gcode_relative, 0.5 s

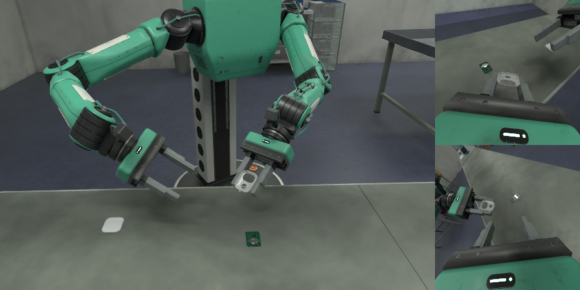R 647 -483 104, 52 66 -54, 54 -75 -39, 63. L 689 -349 68, 28 -77 -58, -94 -34 0, 42. Camera 1183 -674 483, -78 41 -47, 48 88 -3

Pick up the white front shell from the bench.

T1 G91 G1 X-46.5 Y-109.5 Z-11.0 A-10.7 B-7.1 C14.9 S62.5
T2 G91 G1 X0.0 Y-0.1 Z0.0 A0.0 B0.0 C0.0 S31.4
